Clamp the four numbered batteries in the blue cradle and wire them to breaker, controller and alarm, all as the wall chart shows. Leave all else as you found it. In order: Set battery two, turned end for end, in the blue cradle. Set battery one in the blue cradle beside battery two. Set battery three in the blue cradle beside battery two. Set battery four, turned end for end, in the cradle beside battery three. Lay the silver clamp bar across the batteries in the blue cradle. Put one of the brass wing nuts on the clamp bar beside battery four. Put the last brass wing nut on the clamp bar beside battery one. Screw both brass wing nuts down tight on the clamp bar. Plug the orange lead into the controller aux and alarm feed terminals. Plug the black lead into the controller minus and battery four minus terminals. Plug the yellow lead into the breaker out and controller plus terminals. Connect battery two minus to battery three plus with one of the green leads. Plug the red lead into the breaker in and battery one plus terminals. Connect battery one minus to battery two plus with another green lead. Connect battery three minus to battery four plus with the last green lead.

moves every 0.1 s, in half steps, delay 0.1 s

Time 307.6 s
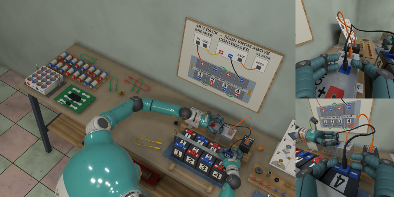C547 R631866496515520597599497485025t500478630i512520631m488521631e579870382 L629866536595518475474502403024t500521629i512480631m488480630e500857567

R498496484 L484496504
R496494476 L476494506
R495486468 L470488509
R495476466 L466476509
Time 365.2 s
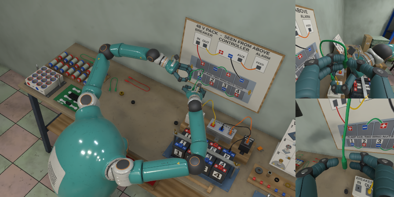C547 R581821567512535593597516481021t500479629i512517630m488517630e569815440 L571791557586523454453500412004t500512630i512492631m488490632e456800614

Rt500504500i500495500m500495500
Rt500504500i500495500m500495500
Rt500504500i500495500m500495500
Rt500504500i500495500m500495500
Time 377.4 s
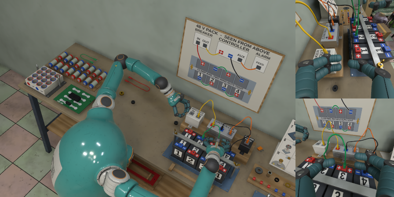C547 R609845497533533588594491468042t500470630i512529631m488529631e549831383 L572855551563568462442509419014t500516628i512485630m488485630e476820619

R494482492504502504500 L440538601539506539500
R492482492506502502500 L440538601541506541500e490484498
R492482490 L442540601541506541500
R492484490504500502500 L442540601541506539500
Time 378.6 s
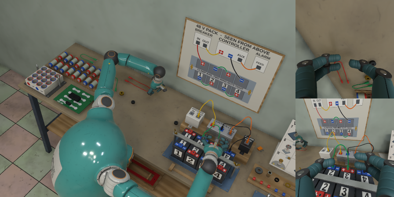C547 R604833490535527590593497464042t500470630i512529631m488529631e544826376 L530881619495597524425512435017t500518629i512483630m488483631e460816621

R490482490504500502500 L442538599
R492482490 L451530579
R494486492502502502500 L465520555
R496492496 L483510528
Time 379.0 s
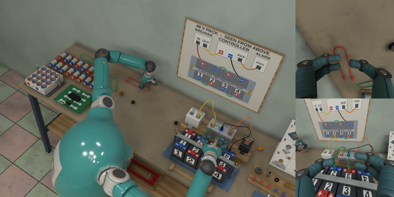C547 R602830488535525590593499464042t500470630i512529631m488529631e541825374 L517889639495597525425512435017t500518629i512483630m488483631e448812619

R498498498502500500500
hold
hold
hold
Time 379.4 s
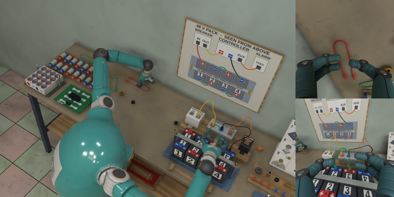C547 R601828488536524590593500463042t500470630i512529631m488529631e541824373 L515890643495597525425513435017t500518629i512483630m488483631e447812619

hold
B497500507
B491500522
B484499539
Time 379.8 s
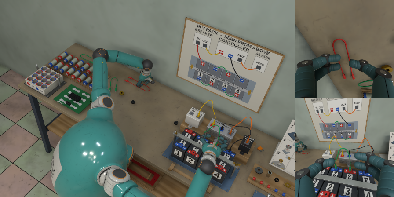C547 R601829490534524591594500465042t500470630i512529631m488529631e541825373 L512891644494597525426512434017t500518629i512483630m488483631e446812619

B479498552
B476497559
B477497557
B481498547
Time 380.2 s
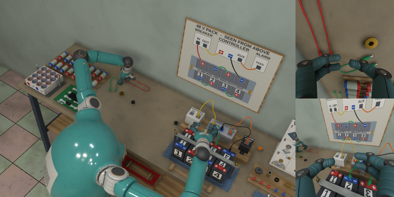C547 R588828510519524595598500480042t500470630i512529631m488529631e548825385 L476890648491597524437513423017t500518629i512483630m488483631e418812614

B488499532
hold
hold
hold
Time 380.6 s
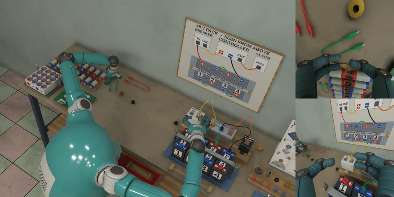C547 R581828520512524596599500488042t500470630i512529631m488529631e552824393 L458890648489597523444513418017t500518629i512483630m488483631e398811608

hold
hold
hold
hold
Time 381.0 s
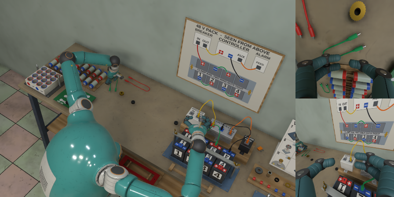C547 R582828519512524596599500488042t500470630i512529631m488529631e552824393 L459890648489597523443513419017t500518629i512483630m488483631e400812608

hold
hold
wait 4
L534500519500498500500
L569502539500496500500
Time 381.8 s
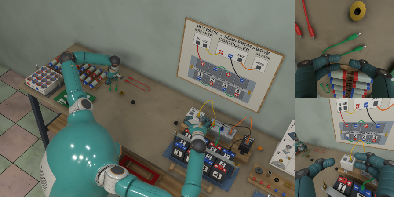C547 R582828519512524596599500488042t500470630i512529631m488529631e552825393 L459890648489597523443513419017t500518629i512483630m488483631e399812608

L583504544500494500500
L583502544500494502500
L581500545502494502500
L575502541502496500500
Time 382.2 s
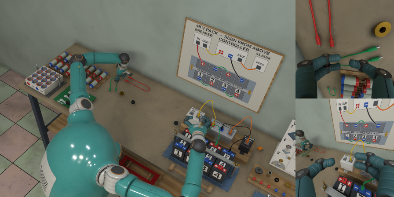C547 R582828520512524596599500488042t500470630i512529631m488529631e552824393 L475891657487597521447512416017t500518629i512483630m488483631e415821615

L546502525
hold
hold
hold
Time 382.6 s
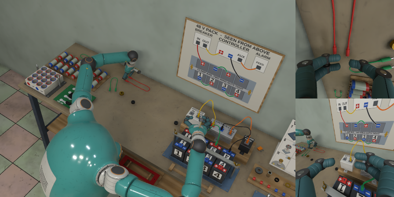C547 R582828519512524596599500488042t500470630i512529631m488529631e552824393 L486891663487597521448512415017t500518629i512483630m488483631e427827616

L500500500500498500500
hold
hold
hold
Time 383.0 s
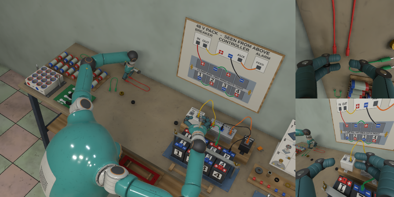C547 R582828519512524596599500488042t500470630i512529631m488529631e551825393 L485891663487597522449512415017t500518629i512483630m488483631e427827616

L500516498
L500530498
L500540498
L502540498
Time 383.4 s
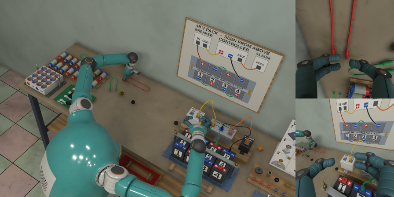C547 R582828519512524596599500488042t500470630i512529631m488529631e552825393 L485895662487597522449512415017t500518629i512483630m488483631e427828617

L500534498
L500524498
L500518500
L500514500
